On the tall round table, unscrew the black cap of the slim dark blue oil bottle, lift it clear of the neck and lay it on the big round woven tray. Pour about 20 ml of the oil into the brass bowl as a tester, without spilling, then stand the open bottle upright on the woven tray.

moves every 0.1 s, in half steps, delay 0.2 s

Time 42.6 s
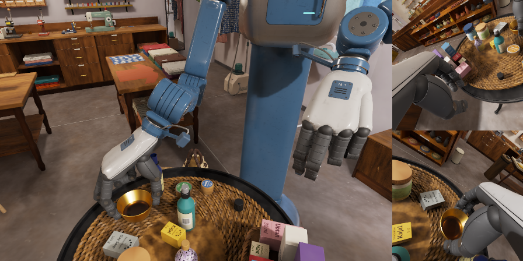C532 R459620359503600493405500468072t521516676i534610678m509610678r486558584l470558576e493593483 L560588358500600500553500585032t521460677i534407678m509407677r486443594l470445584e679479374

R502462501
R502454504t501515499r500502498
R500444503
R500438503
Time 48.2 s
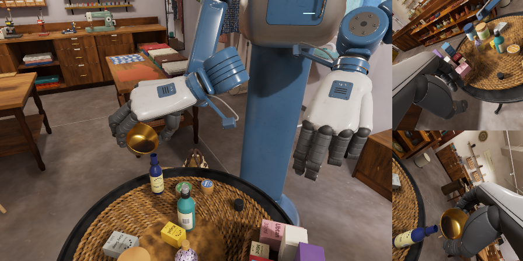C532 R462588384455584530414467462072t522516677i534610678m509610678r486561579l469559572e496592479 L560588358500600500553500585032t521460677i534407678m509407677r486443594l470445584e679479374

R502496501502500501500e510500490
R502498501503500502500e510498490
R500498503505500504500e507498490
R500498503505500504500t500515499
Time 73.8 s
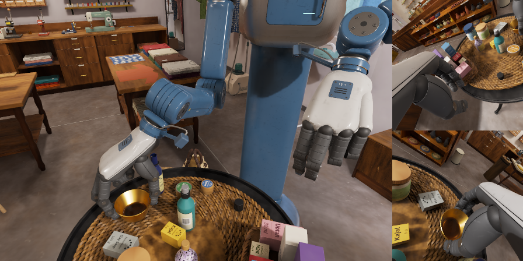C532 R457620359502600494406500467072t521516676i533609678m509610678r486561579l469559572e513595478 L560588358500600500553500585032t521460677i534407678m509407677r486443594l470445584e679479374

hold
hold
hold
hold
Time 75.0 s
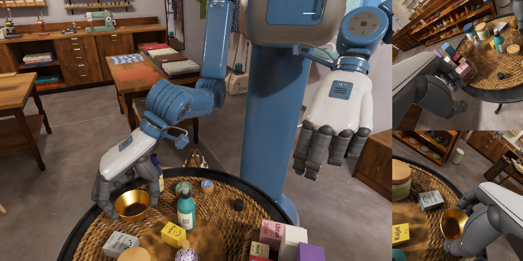C532 R457621359502600494406500467072t521516677i533609678m509610678r486561579l469559572e513595478 L560588358500600500553500585032t521460677i534407678m509407677r486443594l470445584e679479374

R502498501t500499500i500501500m500502500
Ri500502500
Rt500495500i500505500m500505500r500500501l500500501
Rt500493500i500511500m500510500r500499502l500499502
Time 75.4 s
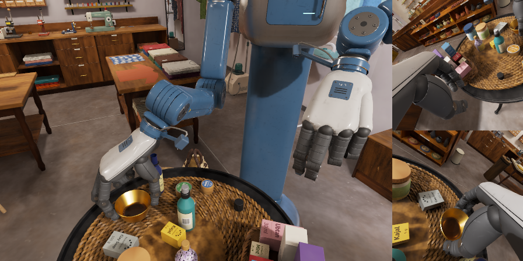C532 R457621359502600494406500467075t521514676i534610678m509611678r486561579l469559572e513595478 L560588358500600500553500585032t521460677i534407678m509407677r486443594l470445584e679479374

Rt500491500i500513500m500513500r500497509l501497507
Rt500491500i500513500m500513500r500498506l500498505
Rt500492500i500510500m500510500l501498507
Rt500496500r500498505l501499506
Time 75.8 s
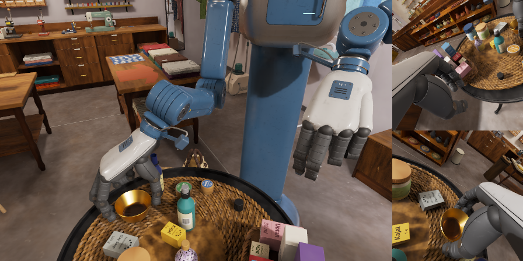C532 R457621359502600494406500467092t521507677i534621678m509621678r486559583l469558575e513595478 L560588358500600500553500585032t521460677i534407678m509407677r486443594l470445584e679479374

Rt500499500
Rt500502500r500498504
Rr500500503l500500501
hold
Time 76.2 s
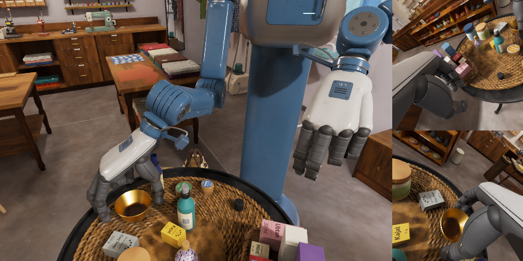C532 R457621359502600494406500467109t521500677i534631678m509630678r486556590l470556583e513595478 L560588358500600500553500585032t521460677i534407678m509407677r486443594l470445584e679479374

hold
Rr499501501
hold
hold
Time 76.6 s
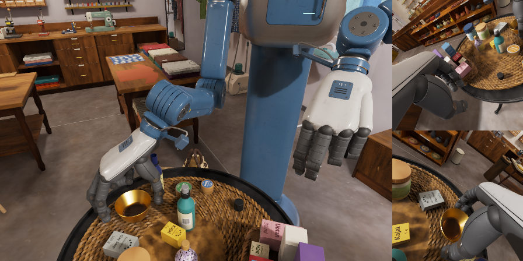C532 R457621359502600494406500467107t521502677i534631678m509631678r486556593l469556584e513595478 L560588358500600500553500585032t521460677i534407678m509407677r486443594l470445584e679479374

hold
hold
R502494504
R506486505
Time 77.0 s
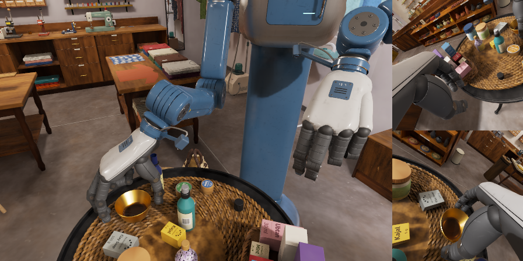C532 R457621359502600494406500467107t521502677i534631678m509631678r486557594l469556584e513595478 L560588358500600500553500585032t521460677i534407678m509407677r486443594l470445584e679479374

R509478504
R508474503
R503462502
R500444503
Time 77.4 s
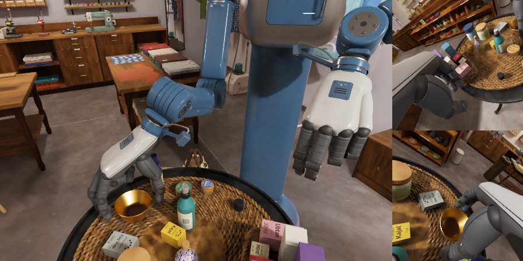C532 R458619359502600494406500467107t521502677i534631678m509631678r486557594l469556584e513595478 L560588358500600500553500585032t521460677i534407678m509407677r486443594l470445584e679479374

R496426502
R490412503
R482406501501500498500
R472404501
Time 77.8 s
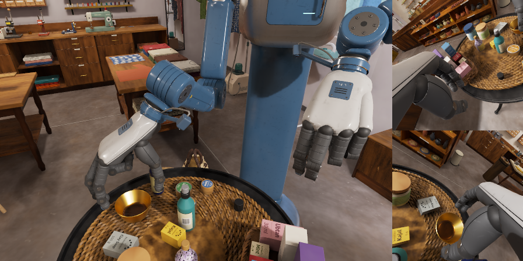C532 R458608360501600494406499467107t521502677i534631678m509631678r486557594l469556584e512594474 L560588358500600500553500585032t521460677i534407678m509407677r486443594l470445584e679479374

R468408503
R468412503
R473424502
R479440501
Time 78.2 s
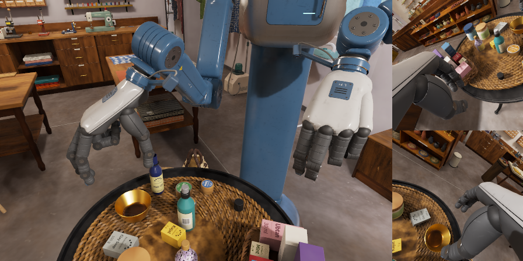C532 R453589360502600494405500467107t521502677i534631678m509631678r486557594l469556584e507589465 L560588358500600500553500585032t521460677i534407678m509407677r486443594l470445584e679479374

R489462502
R496482502
hold
hold
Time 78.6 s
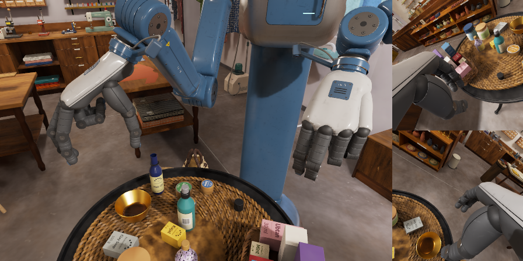C532 R448576360502600494405500467107t521502677i534631678m509631678r486557594l469556584e502584459 L560588358500600500553500585032t521460677i534407678m509407677r486443594l470445584e679479374

hold
hold
hold
hold
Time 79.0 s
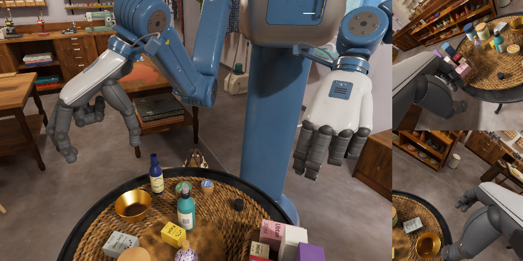C532 R448576360502600494405500467107t521502677i534631678m509631678r486557594l469556584e502584459 L560588358500600500553500585032t521460677i534407678m509407677r486443594l470445584e679479374

hold
hold
hold
hold
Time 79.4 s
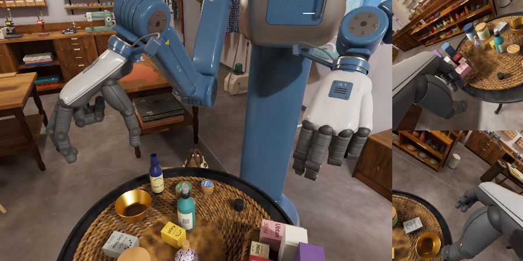C532 R448576360502600494405500467107t521502677i534631678m509631678r486557594l469556584e502584459 L560588358500600500553500585032t521460677i534407678m509407677r486443594l470445584e679479374

hold
hold
hold
hold
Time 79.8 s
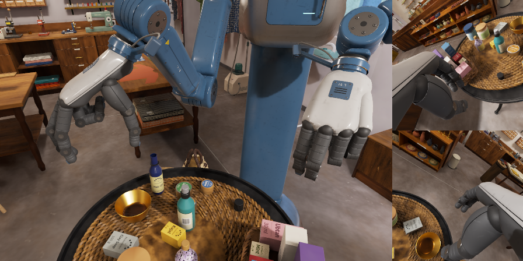C532 R448576360502600494405500467107t521502677i534631678m509631678r486557594l469556584e502584459 L560588358500600500553500585032t521460677i534407678m509407677r486443594l470445584e679479374

hold
hold
hold
hold
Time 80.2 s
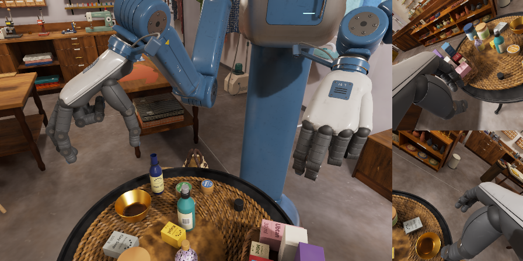C532 R448576360502600494405500467107t521502677i534631678m509631678r486557594l469556584e502584459 L560588358500600500553500585032t521460677i534407678m509407677r486443594l470445584e679479374

done
